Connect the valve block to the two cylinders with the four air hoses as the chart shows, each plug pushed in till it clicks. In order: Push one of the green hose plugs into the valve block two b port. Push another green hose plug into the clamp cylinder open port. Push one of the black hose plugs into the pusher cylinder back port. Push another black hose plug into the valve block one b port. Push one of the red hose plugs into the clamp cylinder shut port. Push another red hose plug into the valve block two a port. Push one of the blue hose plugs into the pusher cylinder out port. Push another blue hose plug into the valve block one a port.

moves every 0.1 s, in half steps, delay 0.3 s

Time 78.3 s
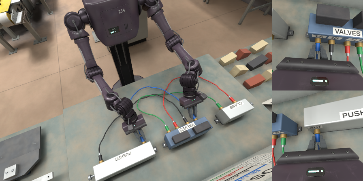C557 R487685289532580449408513463019e414658386 L558685318519581444407495462015e543652435

hold
R498494504500500500505 L498494504499500499505
R494476514 L494474514
R487454527500500500509 L489454527500500500509e484510501
R478436535499502499500e511512523 L488434539497498503500
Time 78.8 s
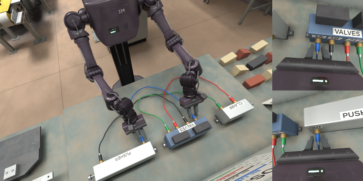C557 R487685289532580450408513463027e414658386 L558685318519581444407495463027e543652435

R466426537497508497512 L493426551496492504512
R452426534497516494500 L508426555491486505500
R443430527496522493511 L521430557488480508511
R436434522493524493500 L528432559488476508500
R436438519492524494506 L528436556487476507506
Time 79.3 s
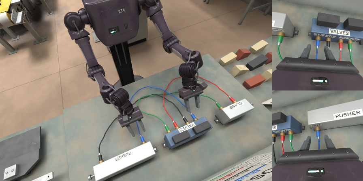C557 R482671296532579448407514465053e415662391 L557672326519579442408494460053e538656436

R446452515495520494500 L521448546489480505500e449512490
R461464512496514496500 L516464534491486505500e458510493
R480480505497508497500 L508482517496492504500e483504497
R494494503 L503492506
hold
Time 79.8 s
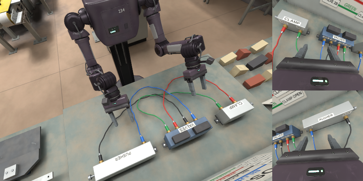C557 R466654302525574438403519483070e411665396 L563655341526573437419482445070e523662435

hold
hold
hold
R499498501 L496498504
L496496504
